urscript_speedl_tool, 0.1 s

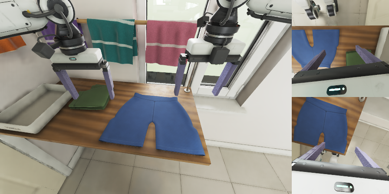R 178 246 302, 0 100 0, 100 0 0, 128. L -198 275 314, 0 100 0, -100 0 0, 128. Base. Head 0 42. Camera 467, 0 67 74, 100 0 0

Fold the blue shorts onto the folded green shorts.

speedl(in_tool([0.000, 0.000, 0.000, 0.00, 0.00, 0.00]), a=5) # right
rq_move(0) # right
speedl(in_tool([0.000, 0.000, 0.000, 0.00, 0.00, 0.00]), a=5) # left
rq_move(0) # left
set_base([0.073, 0.000, 0.00])
set_head([0.00, 0.00])
